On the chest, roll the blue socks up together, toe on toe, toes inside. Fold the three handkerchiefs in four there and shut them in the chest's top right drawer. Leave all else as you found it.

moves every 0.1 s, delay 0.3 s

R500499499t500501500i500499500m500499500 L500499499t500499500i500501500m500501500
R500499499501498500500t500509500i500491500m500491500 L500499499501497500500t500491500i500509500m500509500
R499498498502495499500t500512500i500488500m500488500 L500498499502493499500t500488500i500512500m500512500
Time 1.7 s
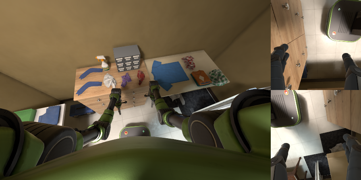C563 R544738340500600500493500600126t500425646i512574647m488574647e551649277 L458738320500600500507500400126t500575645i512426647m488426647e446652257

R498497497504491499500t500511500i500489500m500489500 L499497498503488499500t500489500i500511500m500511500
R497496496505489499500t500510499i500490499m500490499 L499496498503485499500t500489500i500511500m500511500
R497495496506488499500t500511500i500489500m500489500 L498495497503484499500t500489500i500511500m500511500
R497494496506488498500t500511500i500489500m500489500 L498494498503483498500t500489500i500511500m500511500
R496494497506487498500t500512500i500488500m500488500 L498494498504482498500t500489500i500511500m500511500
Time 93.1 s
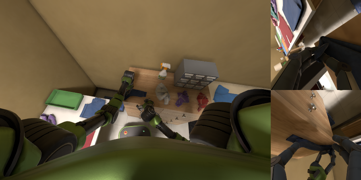C563 R516693315468585542424503435080t500451646i512548647m488548647e583645222 L473702337454569445560570538000t500511645i512499647m488498647e458644281

L506502504
hold
hold
hold
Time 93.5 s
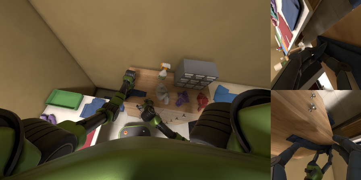C563 R515693315468585542424503435080t500451646i512548647m488548647e583645221 L475703340453569445560570538000t500511645i512499647m488498647e460642284

hold
Lt500481491i500514492m500516491
Lt500491496i500503496m500504496
Lt500502500i500490499m500491499
Lt500506501i500485500m500487499
Lt500508501i500486500m500487499
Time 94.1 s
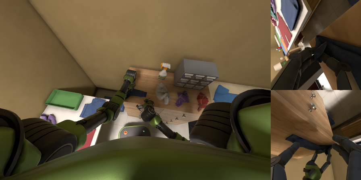C563 R515693315468585542424503435080t500451646i512548647m488548647e583645222 L476703341454569445560570538000t500511645i512499647m488498647e460641285

Lt500506501m500491500
Lt500502500i500497500m500497500
hold
hold
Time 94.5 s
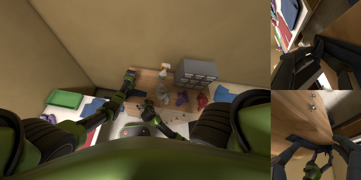C563 R515693315468585542424503435080t500451646i512548647m488548647e583645221 L476703341454569445560570538011t500515645i512487646m488487646e460641285

L499499499
hold
L499498499
L501498500
L503499502
L505499504
L506499505
L507499506
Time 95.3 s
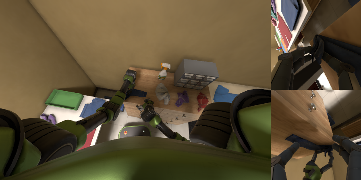C563 R515693315468585542424503435080t500451646i512548647m488548647e583645222 L476703341454569445560570538017t500517645i512484646m488484646e460641285

L507500505
L506500504
hold
L501499501
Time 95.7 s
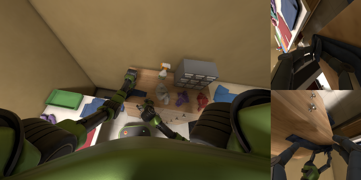C563 R515693315468585542424503435080t500451646i512548647m488548647e583645221 L478703343454569445560570538017t500517645i512484646m488484646e462640287

hold
hold
L501499500504501499500
L504499501509503498500
L506500502514504498500
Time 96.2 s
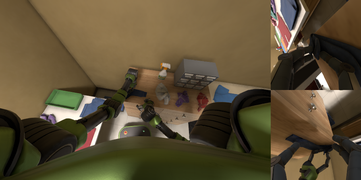C563 R515693315468585542424503435080t500451646i512548647m488548647e583645221 L480703344454569445560570538017t500517645i512484646m488484646e463639289

L506500503517504497500
L506501503518503495500
L505501503517502492500
L505501503516501489500
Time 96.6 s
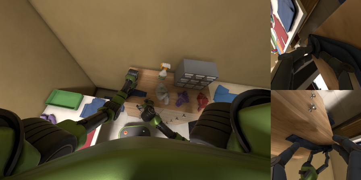C563 R515693315468585542424503435080t500451646i512548647m488548647e583645221 L481703344453575453563565543017t500517645i512484646m488484646e462641285

L504501503514499487500
L504500503513499485500t500499500
L503500503513498485500t500492497i500506498m500505498
L502501502512498486500t500486494i500510496m500510496
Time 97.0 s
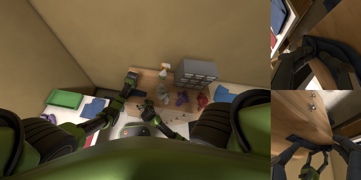C563 R515693315468585542424503435080t500451646i512548647m488548647e583645222 L483704346460586469569551552017t500517645i512484646m488484646e459646277

L501501501511498487500t500486494i500511496m500511496
L501501500507499491500t500493498i500506499m500506499
Lt500512505i500492504m500492504
Li500491504
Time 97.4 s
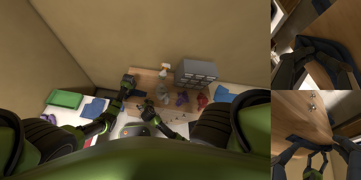C563 R515693315468585542424503435080t500451646i512548647m488548647e583645222 L485705348475595481574532559000t500508641i512490644m488490644e454649269

hold
hold
Lm500499500
Li500499500
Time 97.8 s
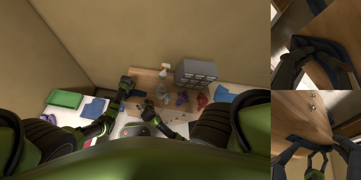C563 R515693315468585542424503435080t500451646i512548647m488548647e583645222 L485705348481597485575525561012t500515645i512486646m488486646e452650265

L499496499501500498500t500508500i500491500m500492500
L499490499503499496500t500515500i500484500m500485500
L498486498505499494500i500486500
L498485498506498493500
L496487496507498492500
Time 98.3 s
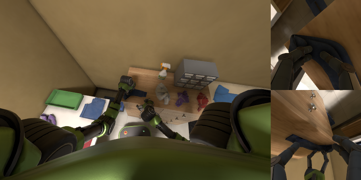C563 R515693315468585542424503435080t500451646i512548647m488548647e583645222 L485704348481597485576524561023t500521645i512481647m488481647e452650265

L494490495507499492500
L491494492508499491500
L488495489508499491500
L485496486508499491500
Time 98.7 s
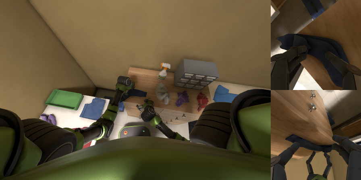C563 R515693315468585542424503435080t500451646i512548647m488548647e583645222 L485700348489599491576514564045t500532645i512469647m488470647e450652261

L483497483508499491500
L481498482508499491500
L480499482507499492500
L483499485506500494500
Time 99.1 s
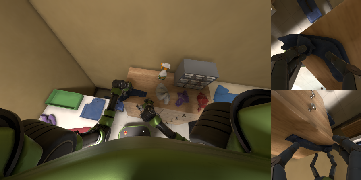C563 R515693315468585542424503435080t500451646i512548647m488548647e583645222 L481699345499600500576501565046t500532645i512469647m488469647e446653252

L489499490
L495500495502500498500
hold
hold
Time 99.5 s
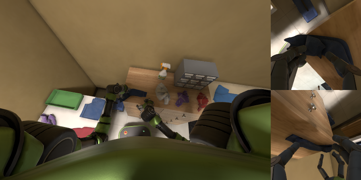C563 R516693315468585542424503435080t500451646i512548647m488548647e583645222 L476699340508599507575490565046t500532645i512469647m488469647e443654241

hold
hold
Rt500491500i500509500m500509500 L495500496500501500500t500508500i500492500m500491500
Rt500483500i500518500m500518500 L491500494501502499500t500516500i500484500m500484500
Rt500476500i500524500m500524500 L486501491501502498500m500485500
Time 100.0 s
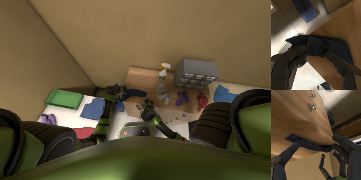C563 R515693315468585542424503435080t500451646i512548647m488548647e583645222 L475699340509599508575488565046t500532645i512469647m488469647e443654239

Rt500482499 L484502491502503498500
Ri500509499m500509499 L484504491502503498500
L485506491502503498500
Rm500501500 L488507492502503498500
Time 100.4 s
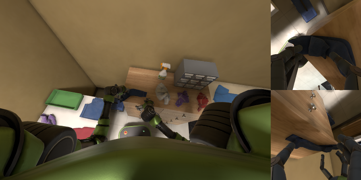C563 R515693315468585542424503435113t500434647i512565647m488565647e583645222 L473699338510599508576487564071t500545646i512457647m488457647e443654237

L490508492502503497500
L491510493502502497500
L492512493502501497500
L493514494503501497500
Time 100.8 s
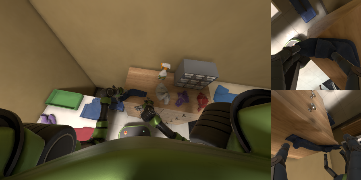C563 R516693315468585542424503435126t500425645i512574646m488574647e583645222 L468700336512599510578484561077t500548645i512454647m488453647e443654234

L495515495503500497500
L496516496503500497500
L497515497
L499511498501500498500
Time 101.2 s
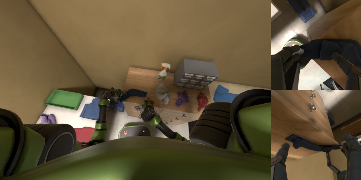C563 R516693315468585542424503435126t500425645i512574646m488574647e583645222 L466704334516598512578480559077t500548645i512453647m488453647e443653231

L499506499
L500502499
hold
hold
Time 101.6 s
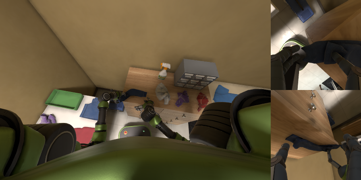C563 R516693315468585542424503435126t500425645i512574646m488574647e583645222 L465709333519597515578476558077t500548645i512453647m488453647e444653229

hold
L500500499
L500501499
hold
L500502499
hold
L500502499
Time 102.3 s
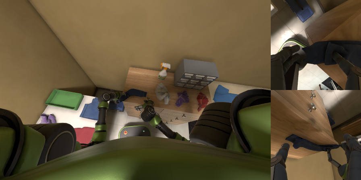C563 R516693315468585542424503435126t500425645i512574646m488574647e583645222 L465709333519597515577476558078t500548645i512453647m488453647e444653229

hold
hold
hold
hold
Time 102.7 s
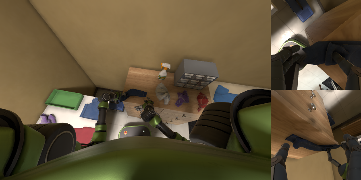C563 R516693315468585542424503435126t500425645i512574646m488574647e583645222 L465710333519597515578476558078t500548645i512453647m488453647e444653229

L499501498501499499500
L498502497502499498500
L497502496503498497500
L497502495504497496500
L496502494504496496500
L496502494504496495500
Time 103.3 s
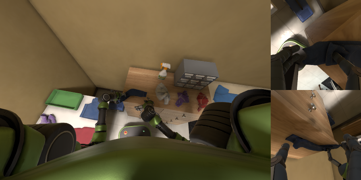C563 R516693315468585542424503435126t500425645i512574646m488574647e583645222 L465710333520597516577475559078t500549645i512453647m488453647e444653228

L497501495504497496500t500498501
L497501495503497496500
L498501497
hold
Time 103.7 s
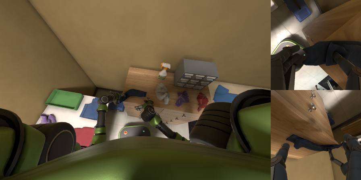C563 R516693315468585542424503435126t500425645i512574646m488574647e583645222 L464711332524595520573469560079t500549645i512453647m488453647e445652224

hold
hold
L501501500502500498500t500497500i500504500m500504500
L502501501503500497500t500489500i500512500m500512500
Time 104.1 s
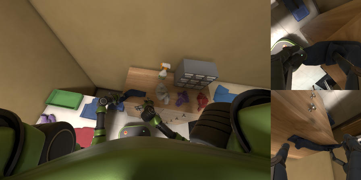C563 R516693315468585542424503435126t500425645i512574646m488574647e583645222 L463711331527593523571464561078t500548646i512453647m488453647e446652222

L502501502504500496500
L503501502504500496500t500489500i500505500m500505500
L503501502503500496500t500495500i500505500m500505500
L503501502502500497500t500495500
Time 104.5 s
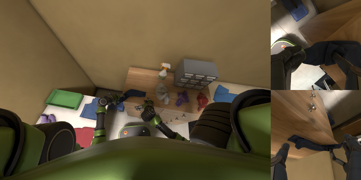C563 R516693315468585542424503435126t500425645i512574646m488574647e583645222 L464711331529592525570462560067t500544646i512460647m488460647e446652222

L503500502t500497499i500502500m500502500
L503500502t500490498i500507499m500507499
L503498502499500501500t500496499i500503499m500503499
L503497502498500503500t500488498i500509498m500509498
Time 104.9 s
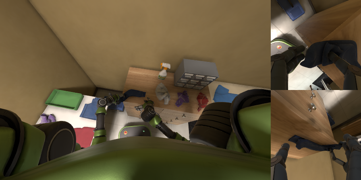C563 R516693315468585542424503435126t500425645i512574646m488574647e583645222 L465711332533590529568457559055t500537646i512466647m488466647e446652222

L502496501495500506500t500501500i500497500m500498500
L501496501492500509500t500502501i500496501
L501495500489500513500t500505501m500495501
L501494501487500515500t500503501
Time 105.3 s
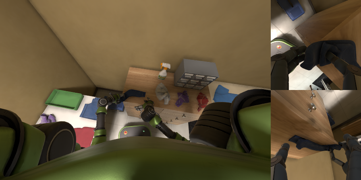C563 R516693315468585542424503435126t500425645i512574646m488574647e583645222 L465711333532591528569458560041t500530645i512472646m488472646e446652222

L502493501486500516500t500502501
L502493501486500516500
L501495501490500512500
hold
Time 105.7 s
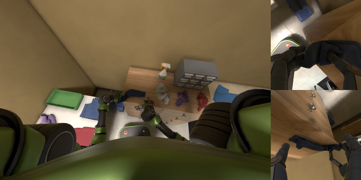C563 R516693315468585542424503435126t500425645i512574646m488574647e583645222 L466709332519597517573475563050t500535646i512467647m488467646e444652225

hold
hold
hold
hold
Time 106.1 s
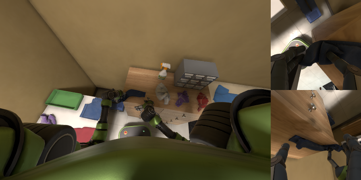C563 R515693315468585542424503435126t500425645i512574646m488574647e583645222 L466708332507600507575490565051t500535646i512467647m488467647e443653231

L502499501496500504500t500491499i500509500m500508500
L504497502493500508500t500487499i500512500m500512500
L506496504490500511500t500487500i500512500m500512500
L506495504488500513500t500488500i500512500m500512500
L506495504487500514500t500495500i500506500m500505500
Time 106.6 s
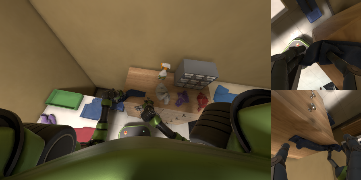C563 R516693315468585542424503435126t500425645i512574646m488574647e583645222 L466708333506600506575492565049t500534646i512469647m488468647e443653232

L506495504486500516500t500494500i500506500m500505500
L506496505485500517500t500497499i500503499m500502499
L506496505484500518500t500490497i500507498m500507498
L507496506483500519500t500497499i500503499m500502499
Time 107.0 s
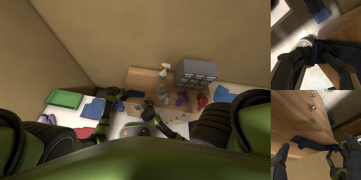C563 R515693315468585542424503435126t500425645i512574646m488574647e583645222 L467706334493600494575509565021t500520646i512483647m488482647e443654240

L507496506483500519500t500491497i500508498m500507498
L507496506484500519500t500500501i500501500m500501500
L507498505485500518500t500503502i500497501m500498501
L506498504486500517500t500506503i500495502m500497502
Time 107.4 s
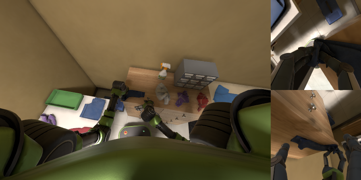C563 R516693315468585542424503435126t500425645i512574646m488574647e583645222 L468705335477595480572531562010t500514644i512487646m488486646e447653254

L505499503486500516500t500504501i500496501
L503498502490500511500t500501500
hold
hold
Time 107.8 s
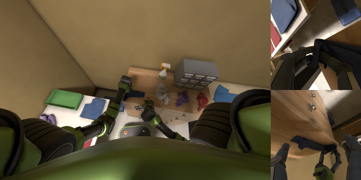C563 R515693315468585542424503435126t500425645i512574646m488574647e583645222 L470704336458583464563555554009t500513645i512488646m488487646e453650267

hold
Li500501500
L500499499500500500500
hold
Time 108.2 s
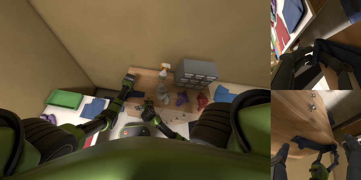C563 R515693315468585542424503435126t500425645i512574646m488574647e583645221 L471704337449573456556568548013t500515645i512485647m488485647e456647273

hold
hold
L500500500505500494500t500508500i500492500m500493500
L501500500510500489500
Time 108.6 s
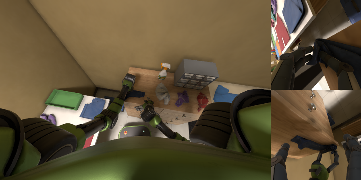C563 R515693315468585542424503435126t500425645i512574646m488574647e583645222 L471704337449573455556568548013t500515645i512486647m488485647e457647274

L501500501515500484500
L502500501517500482500m500497500
L502499501517500481500
L502498501517500481500t500502501
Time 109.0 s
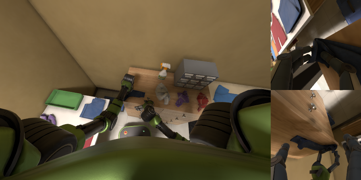C563 R515693315468585542424503435126t500425645i512574646m488574647e583645221 L471704337454579460560561551024t500521645i512480647m488480647e455648271

L501498500517500480500
L500497499517500480500
L499497498517500481500
L498496498517500481500
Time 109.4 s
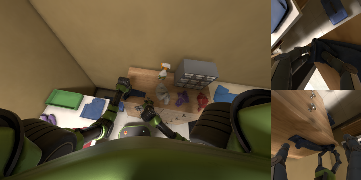C563 R516693315468585542424503435126t500425645i512574646m488574647e583645222 L473704338471593476570538561028t500523646i512478647m488478647e450652261

L498497497517500481500t500499500
L498497497517500481500
L498498497516500482500
L498498498515500483500
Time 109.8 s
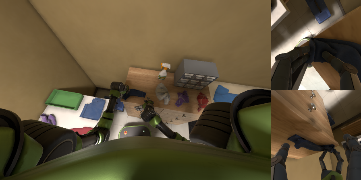C563 R516693315468585542424503435126t500425645i512574646m488574647e583645222 L473704339492599493575510565029t500524646i512478647m488478647e445654249

L498498498513499486500
L498498498510499489500
hold
hold
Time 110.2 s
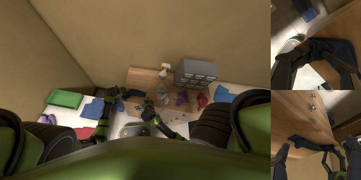C563 R516693315468585542424503435126t500425645i512574646m488574647e583645222 L473703339512599510575484564028t500523646i512478647m488478647e443654237

hold
hold
hold
L500500499500501500500t500508500i500493500m500492500
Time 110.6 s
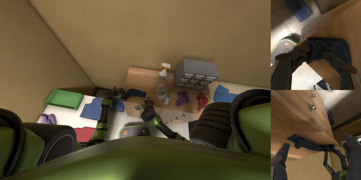C563 R516693315468585542424503435126t500425645i512574646m488574647e583645222 L473703339519597517573475564028t500523646i512478647m488478647e443653232

Lt500516500i500484500m500484500
Lt500523500i500477500m500477500
L500500499500501500500t500519499i500480499m500480499
L500500499500502500500i500488499
Lm500494500
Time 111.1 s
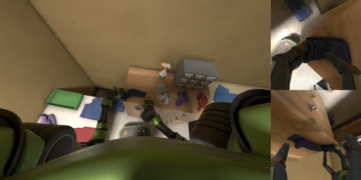C563 R516693315468585542424503435126t500425645i512574646m488574647e583645222 L473703338519597517573474563048t500533646i512468647m488468647e443653232

Li500498500m500498500
L500500499500501500500
L500501499500502500500
hold
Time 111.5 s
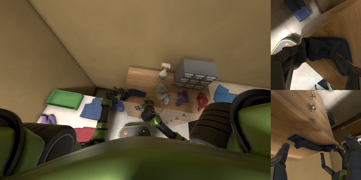C563 R516693315468585542424503435126t500425645i512574646m488574647e583645222 L473703338519597517574474562079t500549645i512453646m488452647e443653232

L501502499
L501502500500501500500
L502503500499502501500
L502503501498502502500
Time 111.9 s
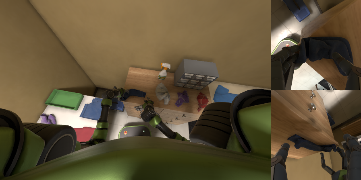C563 R516693315468585542424503435126t500425645i512574646m488574647e583645222 L473703338520597516575475561080t500549645i512452646m488452647e443653232

L503503501498502503500
L504503501497501504500
L504504502497501505500
L504503502496501505500
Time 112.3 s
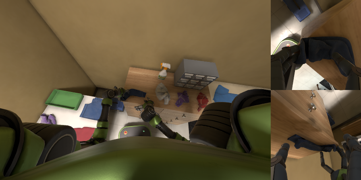C563 R516693315468585542424503435126t500425645i512574646m488574647e583645222 L474704338519597515576476560080t500549645i512452646m488452647e443654234

L504504502496502506500
L505504502495502506500
L504504502495501506500
L504503502496501506500
